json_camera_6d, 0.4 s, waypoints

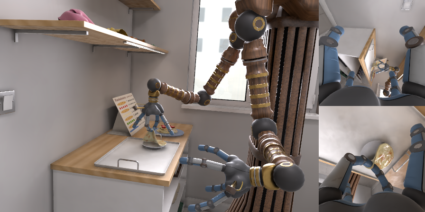R -45 152 1579, -5 98 17, 49 -13 86, 0, tips 0 -11 165, 131 0 169, 0 8 166, -136 0 166. L 132 241 891, -85 13 52, -48 -61 -63, 195, tips 0 110 179, 110 0 179, 0 -110 179, -110 0 179. Base. Camera 512, 5 -99 -16
{"right": {"position": [-0.045, 0.152, 1.579], "rotation": [-0.871, -0.124, 0.475, 0.489, -0.127, 0.863], "gripper": 0.000, "thumb": [0.000, -0.011, 0.165], "index": [0.131, 0.000, 0.169], "middle": [0.000, 0.008, 0.166], "ring": [-0.136, 0.000, 0.166]}, "left": {"position": [0.132, 0.241, 0.891], "rotation": [-0.233, 0.781, -0.579, -0.479, -0.610, -0.631], "gripper": 0.195, "thumb": [0.000, 0.110, 0.179], "index": [0.110, 0.000, 0.179], "middle": [0.000, -0.110, 0.179], "ring": [-0.110, 0.000, 0.179]}, "base": [0.000, 0.000, 0.000]}

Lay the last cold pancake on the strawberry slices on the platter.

{"right": {"position": [-0.045, 0.149, 1.579], "rotation": [-0.871, -0.123, 0.475, 0.489, -0.130, 0.863], "gripper": 0.000, "thumb": [0.000, -0.005, 0.161], "index": [0.127, 0.000, 0.171], "middle": [0.000, 0.000, 0.160], "ring": [-0.135, 0.000, 0.167]}, "left": {"position": [0.133, 0.241, 0.890], "rotation": [-0.232, 0.781, -0.580, -0.479, -0.611, -0.631], "gripper": 0.195, "thumb": [0.000, 0.110, 0.179], "index": [0.110, 0.000, 0.179], "middle": [0.000, -0.110, 0.179], "ring": [-0.110, 0.000, 0.179]}, "base": [0.000, 0.000, 0.000]}
